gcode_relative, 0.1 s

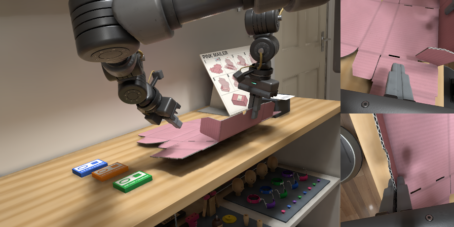R 451 -51 103, 22 0 -98, 98 0 22, 2. L 563 172 116, 5 -72 -69, -100 -7 0, 0. Base. Camera -101 793 384, 72 -65 -25, -68 -72 -9

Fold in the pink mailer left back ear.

T1 G91 G1 X-0.2 Y-0.1 Z1.7 A0.0 B0.0 C0.0 S0.0
T2 G91 G1 X17.3 Y9.0 Z-8.4 A-0.5 B-0.6 C-0.3 S1.2
